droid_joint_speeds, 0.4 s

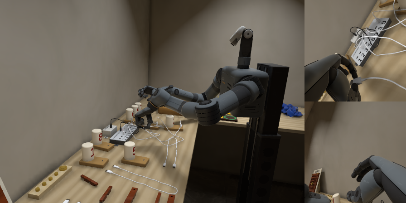R joints 8 44 -17 123 57 -16 39, 591 -105 261, 33 87 -36, 82 -7 57, 34, tips 16 22 123, 26 72 125, 6 72 125, -13 40 66. L joints 61 49 -71 110 38 -73 48, 599 76 116, 5 28 -96, -91 41 8, 3, tips 16 -32 106, 25 -58 109, 6 -45 63, -13 -42 57. Torso joints 694. Base. Camera 553 1278 607, 0 -97 -26, -100 0 3

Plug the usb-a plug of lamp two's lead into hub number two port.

[0.00, -0.02, 0.00, 0.01, -0.02, -0.01, 0.01, 0.64, 0.000, 0.000, 0.000, 0.000, 0.000, 0.000, 0.000, 0.000, 0.000, 0.000, 0.000, 0.000, -0.26, -0.13, -0.08, 0.24, -1.12, -0.39, 1.12, 1.00, 0.000, 0.000, 0.000, 0.000, 0.000, 0.000, 0.000, 0.000, 0.000, 0.000, 0.000, 0.000, 0.000, 0.000, 0.000, 0.000]
